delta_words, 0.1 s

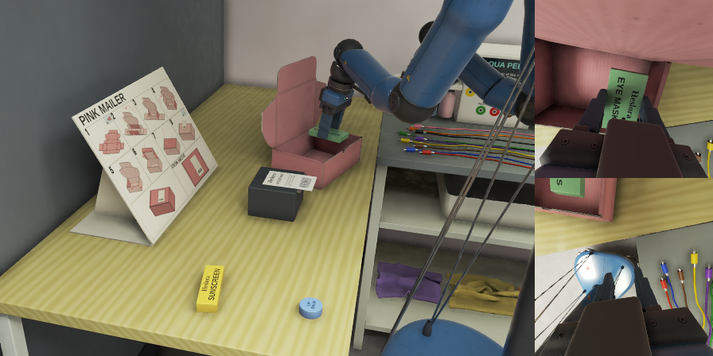R 398 477 1431, -21 97 -7, 24 12 96, 34. L 188 523 1416, -15 98 10, 55 0 83, 54. Base. Camera 617, 1 43 90, 100 -3 0

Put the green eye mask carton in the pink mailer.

R right 0 L down 32 close 1 B500500500
